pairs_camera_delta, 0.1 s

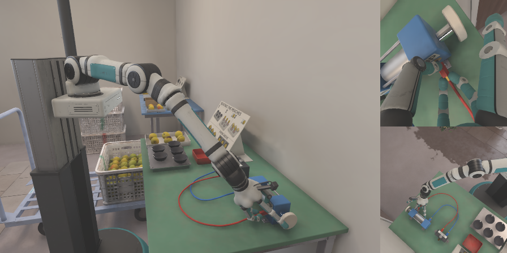R 252 302 802, 56 73 38, -80 61 1, 19, tips 0 -18 145, 100 -32 140, 10 14 144, -11 13 144, -98 -32 141. Base. Camera 1401, 0 -95 -31

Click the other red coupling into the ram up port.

position x=+1 y=-5 z=-2 rotation rx=+1.4 ry=+1.8 rz=-5.5 grip=-19 thumb thumb_x=+0 thumb_y=+15 thumb_z=-9 index index_x=+0 index_y=+0 index_z=+0 middle middle_x=-7 middle_y=-10 middle_z=-6 ring ring_x=+8 ring_y=-10 ring_z=-7 little little_x=-2 little_y=-1 little_z=-1 | base forward=+0 left=+0 turn_left=+0.0
